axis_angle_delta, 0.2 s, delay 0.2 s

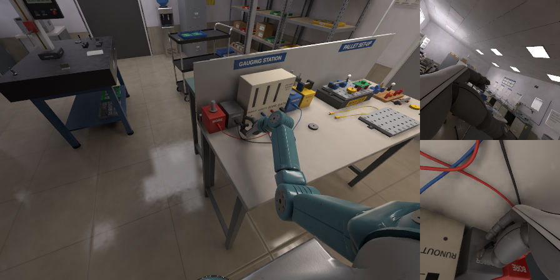R 639 -416 56, 99 -2 -12, -10 38 -92, 13, tips 15 27 124, 15 67 126, 6 44 77. L 143 417 633, 99 12 -4, 10 -92 -37, 96, tips 15 12 123, 21 -106 124, 4 -106 125. Base. Head -22 45. Camera 134 -31 543, 66 -27 -71, -38 -93 0

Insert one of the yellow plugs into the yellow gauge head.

right position: -3.4 -1.6 3.2; rotation: -0.99 -0.05 0.10 15.0; gripper: 1.3; thumb: 0.0 0.0 0.0; index: 0.0 0.0 0.0; middle: 0.0 0.0 -0.3
left position: 0.0 0.0 0.0
base: 0.0 0.0 0.0
